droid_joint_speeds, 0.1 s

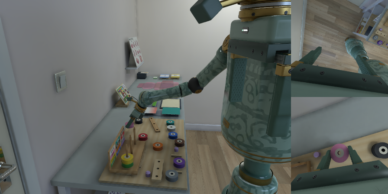R joints 28 34 -27 69 42 -61 44, 569 -403 67, 53 -12 -84, -22 -98 0, 52. L joints 17 138 -16 115 162 -91 32, 292 449 500, 0 0 -100, 0 -100 0, 110. Torso joints 451. Base. Camera 441 725 611, 2 -95 -31, -100 -1 -3

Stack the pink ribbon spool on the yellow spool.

[-0.13, -0.06, 0.09, 0.80, -0.09, -0.62, 0.60, 0.60, 0.00, 0.00, 0.01, 0.00, 0.00, 0.00, 0.00, 0.00, 0.000, 0.000, 0.000, 0.00]
